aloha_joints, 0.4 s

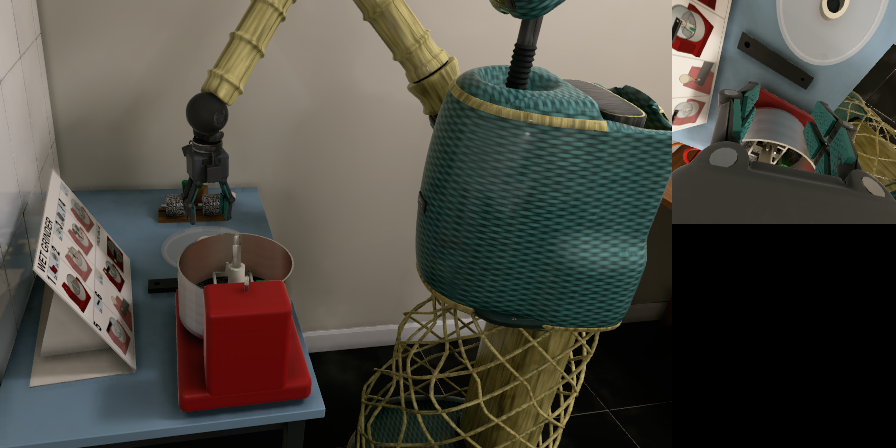R joints 141 10 26 112 -38 -41 -66, 668 -73 220, 0 0 -100, -93 -37 0, 68. Torso joints 609. Base. Camera 563 1140 861, -14 -87 -47, -99 10 9
[2.463, 0.180, 0.455, 1.963, -0.657, -0.709, -1.156, 0.61, 0.609, 0.000, 0.000, 0.000]

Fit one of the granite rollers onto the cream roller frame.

[2.430, 0.302, 0.315, 1.939, -0.719, -0.687, -1.230, 0.66, 0.610, 0.000, 0.000, 0.000]
